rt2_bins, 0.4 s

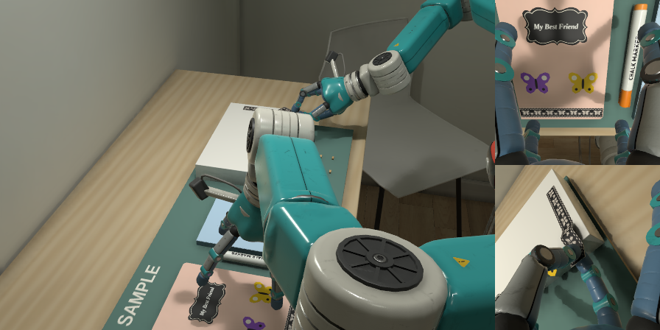R 524 -295 53, 85 7 -52, -52 -4 -85, 0, tips 0 -5 122, 82 0 119, 0 4 122, -82 0 119. L 467 213 84, 17 2 -99, 75 -65 12, 126, tips 0 73 123, 73 0 123, 0 -73 123, -73 0 123. Camera 297 727 625, 26 -78 -57, -95 -32 0

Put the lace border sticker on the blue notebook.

0 150 129 160 123 174 127 255 128 128 128 125 128 129 128 128 128 131 128 129 128 128 128 128 128 128 0 128 128 128 128 128 128 128 128 128 128 128 128
